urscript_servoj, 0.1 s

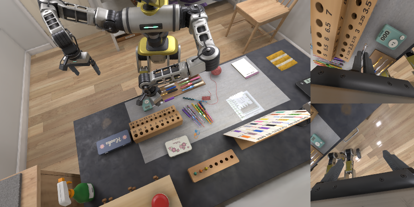R joints -7 112 19 123 -65 88 -143, 323 -336 254, 0 0 -100, 0 -100 0, 110. L joints 91 11 -103 92 89 -88 29, 415 28 86, 1 19 -98, -79 -60 -12, 7. Torso joints 347. Base. Camera 822 113 835, -47 -12 -87, -6 99 -10
servoj([-0.1209, 1.9515, 0.3392, 2.1421, -1.1426, 1.5335, -2.4901]) # right
rq_move(0) # right
servoj([1.5937, 0.1981, -1.7954, 1.6019, 1.5461, -1.5373, 0.4975]) # left
rq_move(239) # left
set_torso([0.347])
set_base([0.000, 0.000, 0.0000])

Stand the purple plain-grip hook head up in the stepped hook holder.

servoj([1.6648, 0.2923, -1.7443, 1.7625, 1.4325, -1.4665, 0.7184]) # left
rq_move(255) # left
set_base([0.000, 0.000, -0.0001])
